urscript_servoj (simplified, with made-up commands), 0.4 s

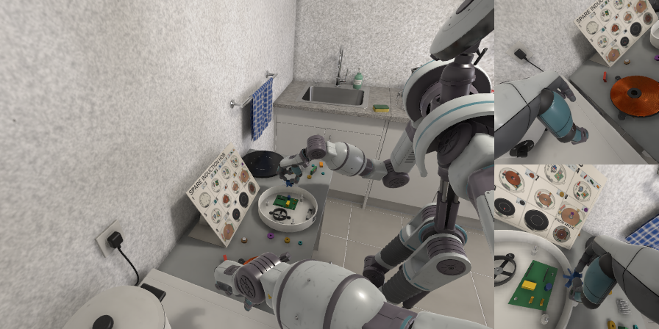R joints 11 19 -17 126 -3 -89 35, 534 -181 870, 1 -1 -100, 97 -22 1, 6, tips 24 38 134, 27 73 135, 9 55 79. L joints 28 93 -44 115 71 -27 14, 522 500 956, 1 0 -100, -95 31 -1, 50, tips 21 -10 153, 21 -106 155, 8 -54 93. Torso joints 550. Base. Camera 301 879 1702, 33 -76 -56, -93 -37 -4
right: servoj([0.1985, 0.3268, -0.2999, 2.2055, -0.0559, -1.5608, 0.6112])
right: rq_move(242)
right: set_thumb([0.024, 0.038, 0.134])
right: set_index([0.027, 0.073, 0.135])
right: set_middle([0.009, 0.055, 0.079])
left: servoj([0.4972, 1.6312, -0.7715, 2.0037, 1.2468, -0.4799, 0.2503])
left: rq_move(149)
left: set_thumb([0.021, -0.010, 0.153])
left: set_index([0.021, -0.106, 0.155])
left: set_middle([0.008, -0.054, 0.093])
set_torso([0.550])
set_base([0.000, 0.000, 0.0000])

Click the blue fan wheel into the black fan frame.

right: servoj([0.2646, 0.2078, -0.4905, 2.1608, -0.2206, -1.6392, 0.6960])
right: rq_move(255)
right: set_thumb([0.024, 0.045, 0.131])
right: set_index([0.028, 0.066, 0.132])
left: servoj([0.4969, 1.6304, -0.7718, 2.0035, 1.2464, -0.4798, 0.2504])
left: set_middle([0.008, -0.054, 0.092])
set_base([0.000, 0.000, 0.0004])
